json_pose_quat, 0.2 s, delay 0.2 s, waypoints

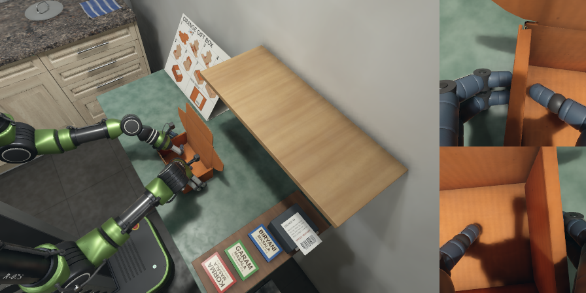R 512 -73 23, 44 -6 -90, 0 -100 6, 79, tips 0 -48 146, 12 48 147, -12 48 147. L 538 104 19, 64 8 -77, 7 -100 -5, 17, tips 0 26 128, 12 -8 131, -12 -8 131. Base. Camera 349 -474 925, 30 44 -85, 83 -55 1
{"right": {"position": [0.512, -0.073, 0.023], "rotation": [0.030, 0.974, 0.005, 0.223], "gripper": 0.079, "thumb": [0.000, -0.048, 0.146], "index": [0.012, 0.048, 0.147], "middle": [-0.012, 0.048, 0.147]}, "left": {"position": [0.538, 0.104, 0.019], "rotation": [0.033, -0.940, -0.023, -0.340], "gripper": 0.017, "thumb": [0.000, 0.026, 0.128], "index": [0.012, -0.008, 0.131], "middle": [-0.012, -0.008, 0.131]}, "base": [0.000, 0.000, 0.000]}

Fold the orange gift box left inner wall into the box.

{"right": {"position": [0.510, -0.076, 0.014], "rotation": [0.043, 0.975, 0.008, 0.218], "gripper": 0.064, "thumb": [0.000, -0.043, 0.147], "index": [0.012, 0.047, 0.146]}, "left": {"position": [0.528, 0.105, 0.009], "rotation": [0.039, -0.966, -0.014, -0.254], "gripper": 0.000, "thumb": [0.000, 0.012, 0.122], "index": [0.012, 0.003, 0.125], "middle": [-0.012, 0.004, 0.124]}}
